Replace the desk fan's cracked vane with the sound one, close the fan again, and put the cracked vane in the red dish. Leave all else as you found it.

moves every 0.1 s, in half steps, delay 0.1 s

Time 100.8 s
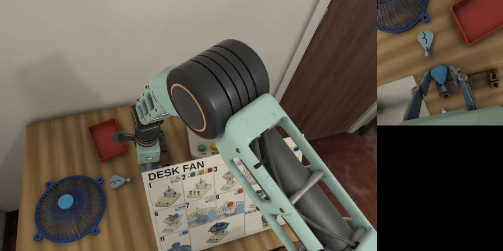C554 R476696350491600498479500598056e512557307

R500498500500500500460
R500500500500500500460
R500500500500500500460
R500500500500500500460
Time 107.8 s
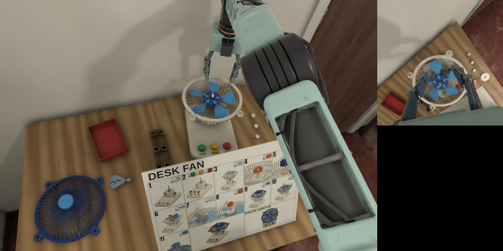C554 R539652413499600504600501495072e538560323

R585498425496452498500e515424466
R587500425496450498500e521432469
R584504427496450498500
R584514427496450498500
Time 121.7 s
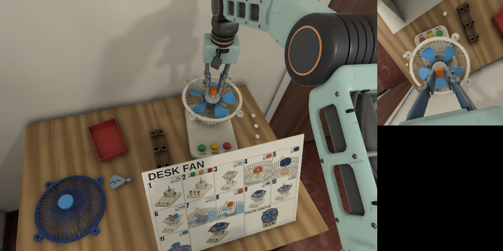C554 R529655404500600500400500497028e551555324

R502516500
R500504500
hold
hold
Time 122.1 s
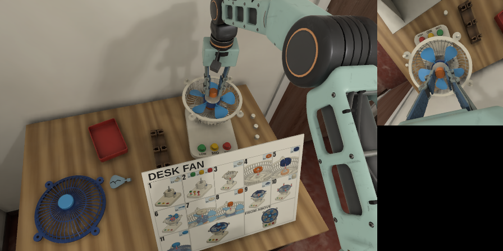C554 R529657404501600500400501497028e550556325

hold
R500506500
R500512500
hold
R500504500500504500500
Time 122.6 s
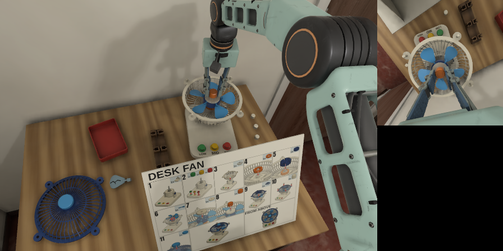C554 R529658404500600500400500497028e550556325

R500504500500532500500
R500504500500564502500e482500497
R500504500500588500500
R500504500502600500500
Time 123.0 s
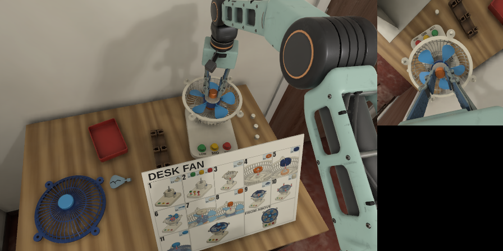C554 R529658404500600500404500529028e547556324

R500504500502608500500
R500504500500610498500
R500504500500612498500
R500504500500610500500
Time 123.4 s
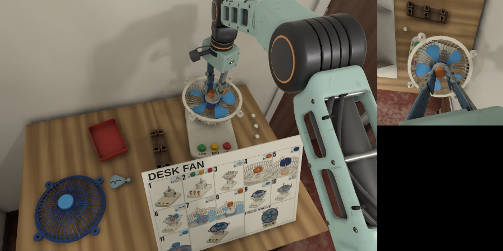C554 R529658404500600500454500589028e543556323

R500504500500610500500
R500504500500608498500
R500504500500610498500
R500504500500610498500e470512495
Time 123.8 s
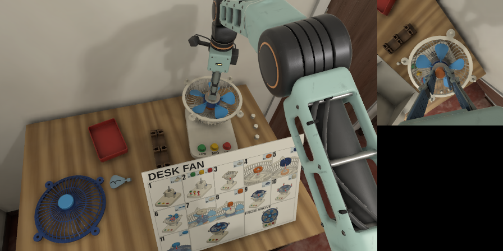C554 R529658404500600500534500594028e539557322

R500504500500610498500
R500504500500608498500
R500504500500610498500
R500504500500610498500
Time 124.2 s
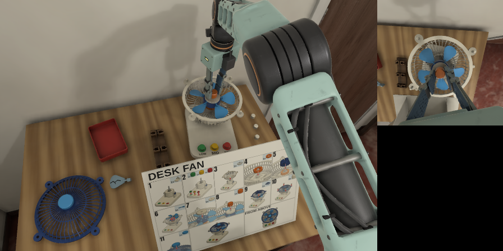C554 R529658404500600500592500539028e534559321

R500504500500610498500
R500504500500608498500
R500504500500608498500
R500504500500608498500e476516497
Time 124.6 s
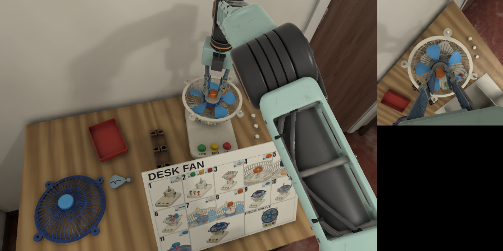C554 R529658404500600500591500459028e530561320

R500504500498610498500
R500504500498608498500
R498504500500610498500
R498504500500608498500
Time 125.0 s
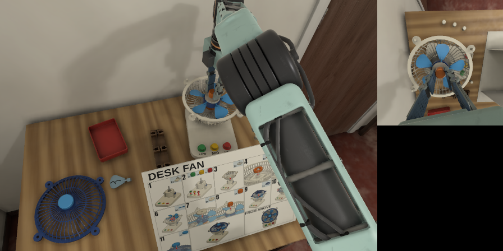C554 R529658404500600500532500405028e526563320

R498504500498608500500e482520497
R500504500500610500500
R498504500500610498500
R498504500498610498500
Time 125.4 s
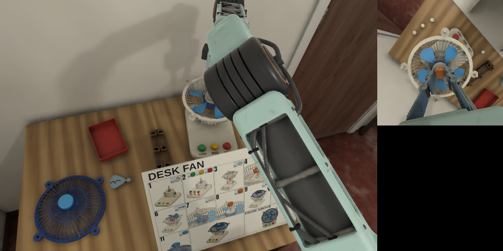C554 R529658404499600500453500412028e523566319

R498504502500608500500
R500504502500606500500
R500504502500596500500
R500504502500578500500e488516498
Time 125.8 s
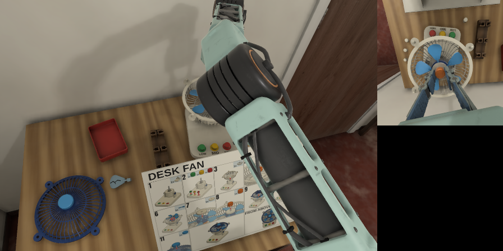C554 R529658404500600500404500472028e521568319

R500504502500546500500
R500504502500516500500
R500504502500504500500
hold
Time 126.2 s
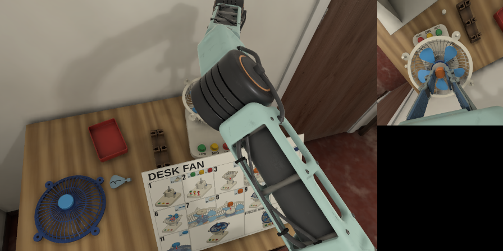C554 R529658404499600500400499500028e520570318

R500504502500500500516
hold
hold
hold
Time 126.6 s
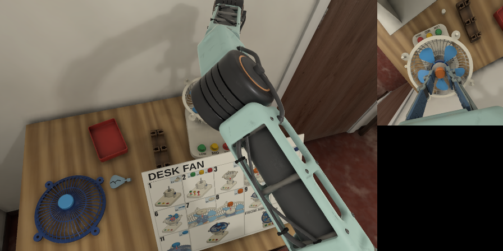C554 R529659404500600500400500501044e520570319

R500500500500494500500
R500500500500468500500
R500498500500438500500
R500498500500414500500
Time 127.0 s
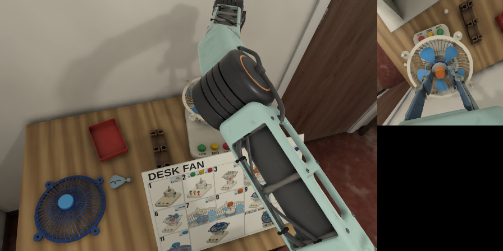C554 R529659404500600500401500483044e521569319

R498500500500400500500
R500500500500392500500
R500500500500394500500e510490502
R500500498498392502500
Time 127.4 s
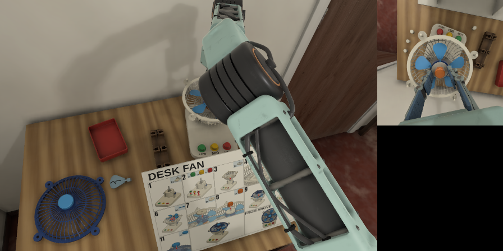C554 R529659404500600500440500420044e523566319

R498500500500394502500
R502500500500392500500
R500500498500392500500e510490502
R498500500500392502500
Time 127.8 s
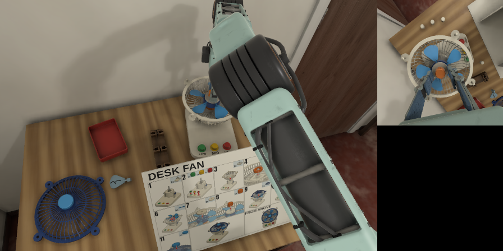C554 R529659404500600500518500402044e526564320

R502500500500394500500
R502500500500392500500
R500500500498390500500
R500498502500394500500e514494504
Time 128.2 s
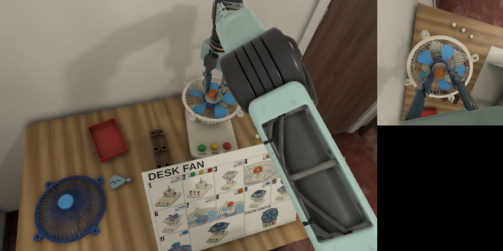C554 R529659404500600500584500446044e530561321

R500500500500394502500
R500500498500392500500
R500500500500394500500
R498500500498392500500
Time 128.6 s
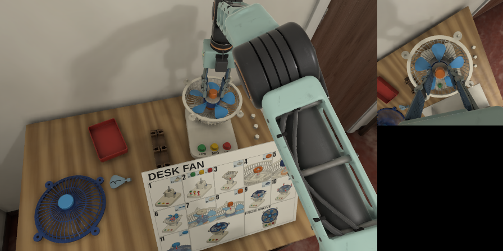C554 R529659404500600500597500525044e534559321

R500500500498394500500
R500500500500394502500e516492503
R500500500500392502500
R500500500500392500500
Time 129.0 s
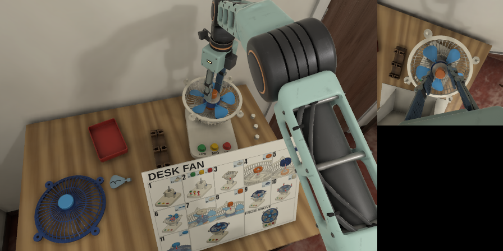C554 R529659404500600500548500588044e538557322

R500498500500392500500
R500498500500394500500
R500500500500394500500
R500502500498394502500
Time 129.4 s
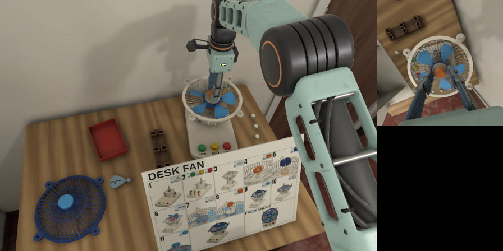C554 R529658404500600501468500595044e543556323

R500500500498394502500e518500505
R502500500500394500500
R500500500500392500500
R500500500500406502500
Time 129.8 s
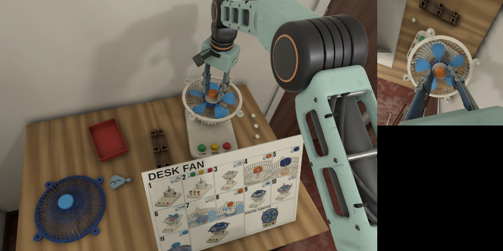C554 R529658404500600500409500542044e547556324

R500500500500424502500
R500500500500458500500
R500500500500486500460
R498500500500498500460
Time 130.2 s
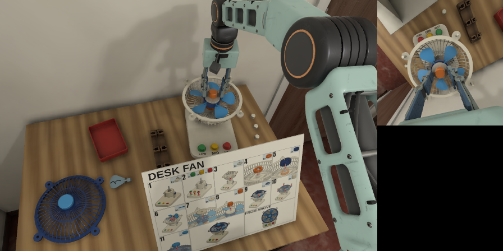C554 R529658404500600500400500497044e550556325

R500500500500500500460
R500500500500500500463
hold
hold
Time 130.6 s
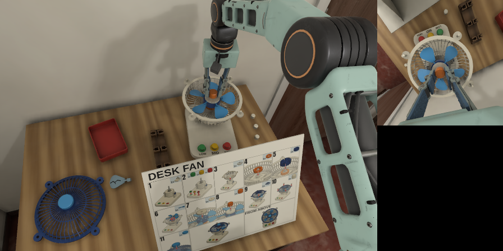C554 R529658404500600500400500496028e550556325

R500502500500506500500
R500502500500534500500
R500504500500564500500
R500506500500586500500
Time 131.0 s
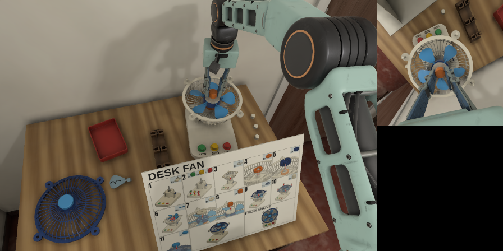C554 R529658404500600500401500514028e549556325

R500506500500602500500
R500506500500606498500
R500506500500608498500e470504493
R500506500500610498500
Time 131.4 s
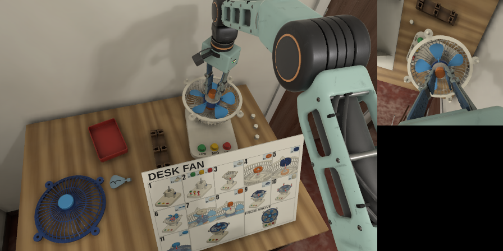C554 R529658404500600500438500578028e544556324

R498506500500608498500
R500506500500608498500
R500504500500608498500
R500504500500608498500
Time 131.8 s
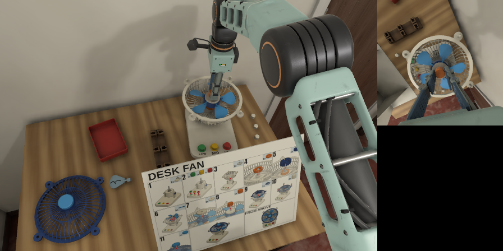C554 R529658404500600501516500599028e539557322

R500504500500606498500
R500504500500608498500e470514497
R500504500500608500500
R500504500500610498500
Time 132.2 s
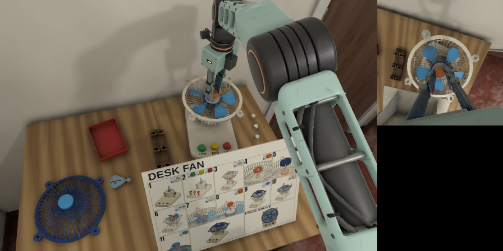C554 R529658404500600500582500557028e534558321

R500504500500610498500
R500504500500608500500
R500504502500608498500
R500504502500608498500
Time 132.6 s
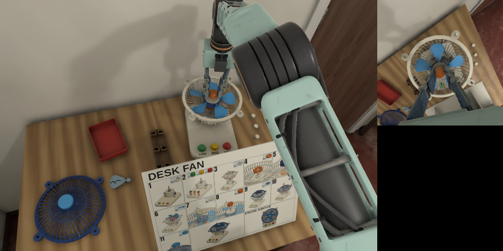C554 R529659404500600500598500478028e531561321

R500504500500610498500
R500504500500608498500e478516497
R500504500500608498500
R500504500500608498500
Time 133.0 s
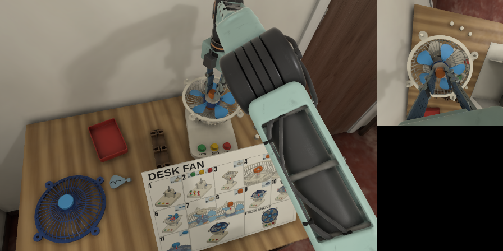C554 R529659404500600500551500414028e527563320

R500504500498610498500
R500504500498608498500
R500504500498608498500e482520495
R500504500500608500500
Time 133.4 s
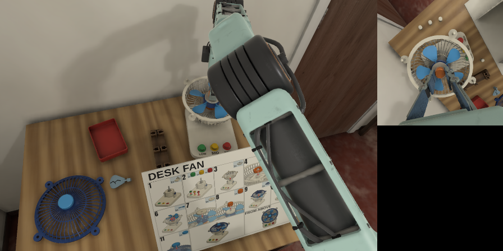C554 R529659404500600500472500404028e523566319

R500504500498608500500
R500504500498608500500
R500504500500608500500
R500504500500594500500
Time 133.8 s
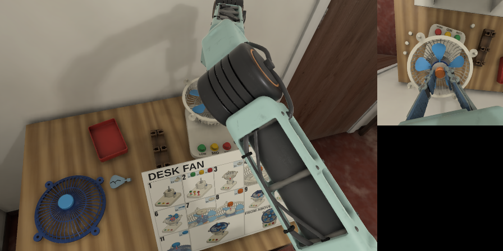C554 R529659404499600500410500456028e521568319

R500504500498576500500e490518498
R500504500500544500500
hold
hold
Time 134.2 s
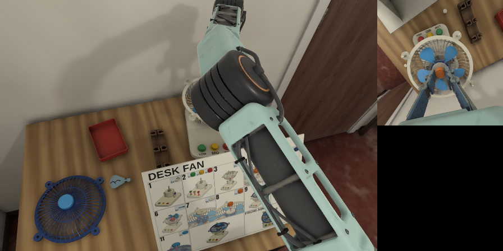C554 R529659404500600501400500501028e519570318

R500504500500500500516
hold
hold
hold
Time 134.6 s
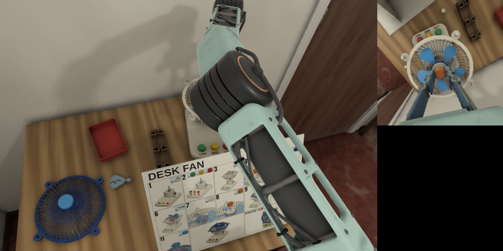C554 R529659404500600500400500501044e519570318

R500500500500494500500
R500500500500468500500
R500500500500438500500
R502498500500414500500
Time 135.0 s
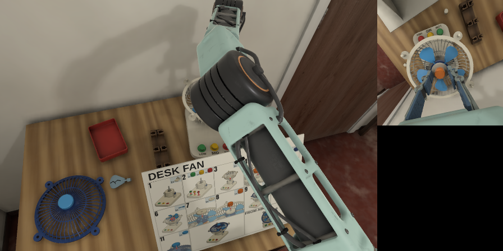C554 R529659404500600500401500484044e520569318

R500500500498398500500
R500500500500392500500
R500500500500392500500e510490502
R500498500500394500500
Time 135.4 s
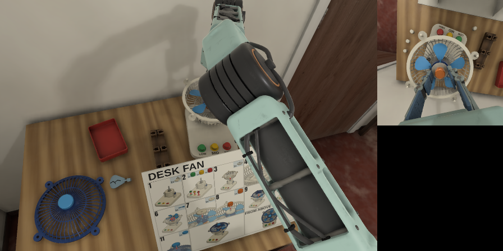C554 R529659404500600500440500420044e523566319

R500500500500392502500
R500500500498394502500
R500500500498392500500e512494502
R500500500500392500500
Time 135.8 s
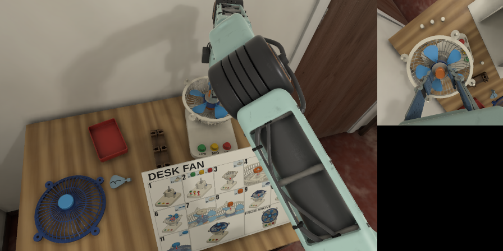C554 R529659404500600499517499402044e526564320

R500500500500392500500
R500498500500394502500
R500500500500394502500
R502500500500392500500
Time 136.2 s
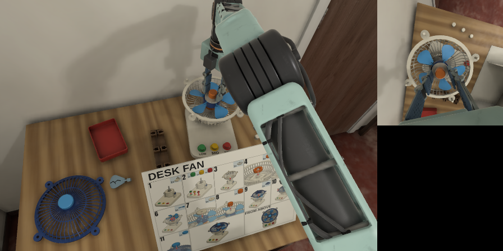C554 R529659404500600500589500454044e530561321

R500500500500390500500e512494504
R500500500500394500500
R498500500500392500500
R500498500500392500500
